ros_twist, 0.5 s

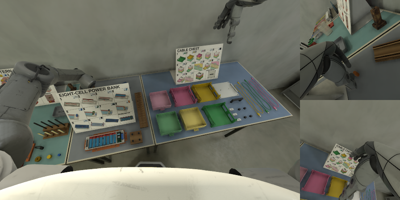R 630 -293 554, 0 0 -100, 100 0 0, 104, tips 9 -10 133, 25 112 135, 6 113 135, -11 113 131. L 625 518 41, -1 0 -100, 23 -97 0, 8, tips 17 -34 122, 18 -68 124, 7 -47 80, -11 -44 71. Base. Camera 129 1 783, 57 1 -82, 1 -100 0

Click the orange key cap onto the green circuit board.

right_twist: {linear: {x: 0.000, y: 0.000, z: 0.000}, angular: {x: 0.00, y: 0.00, z: 0.00}}
right_gripper: {position: 0.104}
right_thumb: {thumb_x: 0.000, thumb_y: 0.000, thumb_z: 0.000}
right_index: {index_x: 0.000, index_y: 0.000, index_z: 0.000}
right_middle: {middle_x: 0.000, middle_y: 0.000, middle_z: 0.000}
right_ring: {ring_x: 0.000, ring_y: 0.000, ring_z: 0.000}
left_twist: {linear: {x: 0.000, y: 0.002, z: -0.036}, angular: {x: 0.00, y: 0.00, z: 0.00}}
left_gripper: {position: 0.008}
left_thumb: {thumb_x: 0.000, thumb_y: 0.000, thumb_z: 0.000}
left_index: {index_x: 0.000, index_y: 0.000, index_z: 0.000}
left_middle: {middle_x: 0.000, middle_y: 0.000, middle_z: 0.000}
left_ring: {ring_x: 0.000, ring_y: 0.000, ring_z: 0.000}
cmd_vel: {linear: {x: 0.000, y: 0.000}, angular: {z: 0.000}}
